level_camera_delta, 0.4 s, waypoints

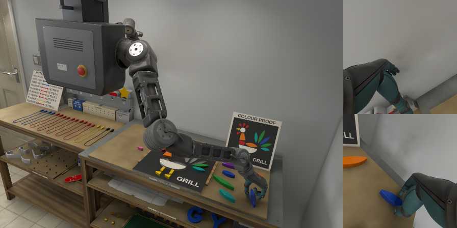R 414 698 796, 0 100 -1, 98 -1 -17, 20, tips 15 23 124, 15 72 125, 6 44 75, -10 40 66. L -186 256 1507, 0 100 0, -41 0 -91, 96, tips 15 12 123, 21 -106 124, 4 -106 125, -13 -107 122. Base. Camera 737, 3 38 92, 100 -7 0

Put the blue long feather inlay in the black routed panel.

R500506500500500500490t500506500i500492500m500500500r500500500 L500500500 B500500500
